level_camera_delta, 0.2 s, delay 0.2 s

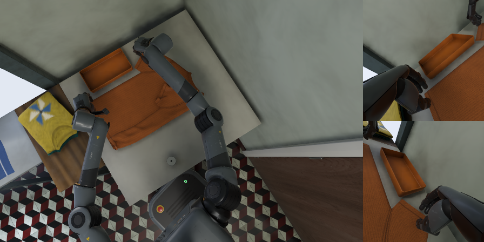R -178 1226 473, 1 100 0, -88 1 48, 21, tips 17 28 123, 25 66 124, 6 67 125, -14 66 121. L -411 1213 232, 0 100 1, 48 1 -88, 22, tips 17 -28 123, 25 -66 125, 6 -66 125, -14 -67 121. Base. Camera 2049, 0 99 13, 100 0 0

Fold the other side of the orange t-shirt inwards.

R498511502500499500501t500500500i500500500m500500500r500500500 L500515501500500500499t500501500i500500500m500500500r500500500
